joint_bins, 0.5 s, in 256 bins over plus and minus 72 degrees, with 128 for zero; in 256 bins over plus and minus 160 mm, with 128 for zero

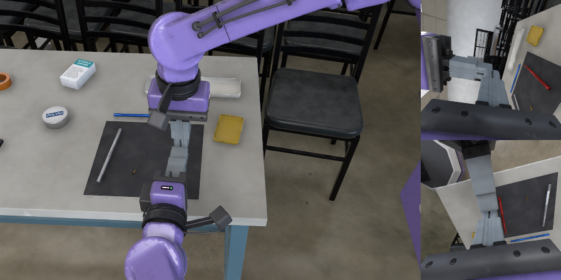R joints 155 -11 -1 93 32 -72 108, 527 -195 161, 0 0 -100, 100 0 0, 2. L joints 78 20 89 81 11 -34 -6, 528 -167 150, 0 -100 0, 0 0 -100, 2. Torso joints 704. Camera 434 296 693, 6 -68 -73, -100 -10 1

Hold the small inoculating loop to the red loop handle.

127 129 128 127 128 127 128 70 129 128 127 128 129 128 131 0 128
